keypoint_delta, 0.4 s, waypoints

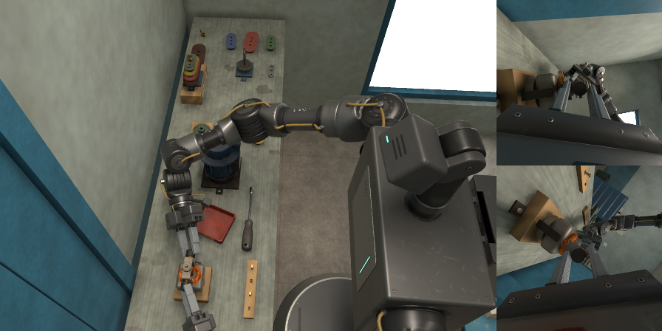R -177 1128 451, 22 33 -92, 76 -65 -6, 33. L -181 1132 340, -34 -15 93, 34 -94 -3, 33. Base. Camera 1265, -1 84 55, 100 1 0

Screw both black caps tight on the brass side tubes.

R545488501405483508429567506 L496454502464589502551583496 B500500500
